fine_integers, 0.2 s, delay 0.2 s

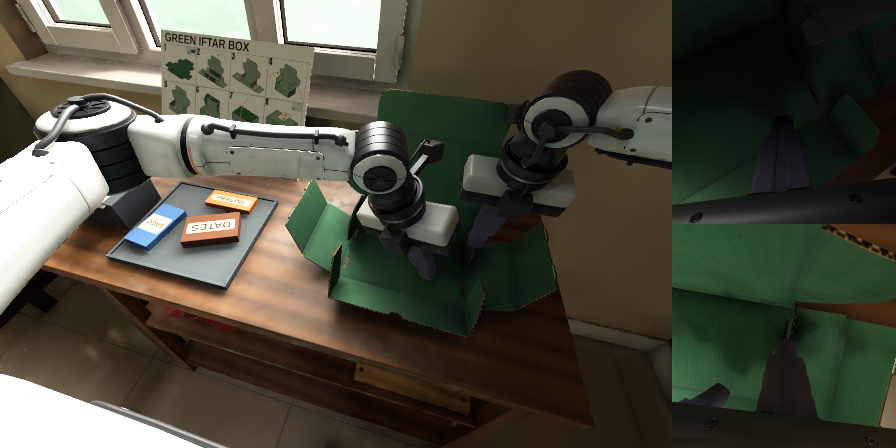R 541 -114 82, 18 1 -98, 2 -100 -1, 0. L 468 -42 55, 17 -38 -91, -34 -89 31, 0. Base. Head 17 47. Camera 145 23 480, 65 20 -73, 29 -96 0
54091,-11408,8152,-31194,-259,-2791,0,46765,-4192,5547,27242,-4333,3310,0,0,0,0,2939,8197

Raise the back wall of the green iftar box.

54190,-11531,7491,-31228,-255,-2677,0,46749,-675,8334,27333,-8610,2900,0,1,0,2,2936,8197
